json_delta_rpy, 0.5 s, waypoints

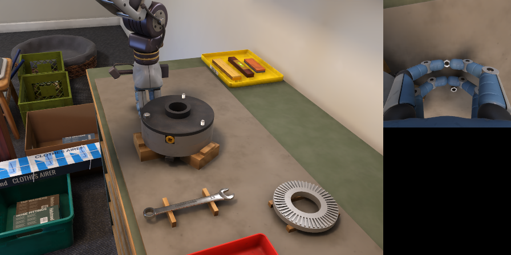R 793 360 14, 0 0 -100, 10 100 0, 8, tips 18 -12 131, 18 12 131, -18 7 130, -18 -7 130. Base. Camera 617 -377 483, 31 77 -56, 94 -35 4

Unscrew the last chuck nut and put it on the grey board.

{"arm": {"position": {"x": 0.7, "y": -0.8, "z": 17.4}, "rotation": {"roll": 0.2, "pitch": -0.2, "yaw": 0.2}, "grip": 0.17, "thumb": {"thumb_x": 0.0, "thumb_y": -6.4, "thumb_z": 0.1}, "index": {"index_x": 0.0, "index_y": 6.1, "index_z": 0.0}, "middle": {"middle_x": 0.0, "middle_y": 9.8, "middle_z": -0.4}, "ring": {"ring_x": 0.0, "ring_y": -9.8, "ring_z": -0.4}}}
